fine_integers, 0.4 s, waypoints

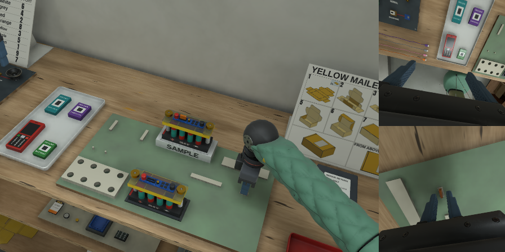R 798 -290 849, 0 0 -100, -100 3 0, 21. L 748 477 1112, 0 0 -100, 0 -100 0, 110. Camera 122 -286 1689, 70 19 -69, 33 -94 7
79788,-28965,84946,21888,-22526,-58,2072,74797,47674,111231,31402,14,-32,11000

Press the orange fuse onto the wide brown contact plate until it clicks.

79978,-28928,83552,21993,-22437,-35,2072,74794,47700,111234,31411,21,-20,11000
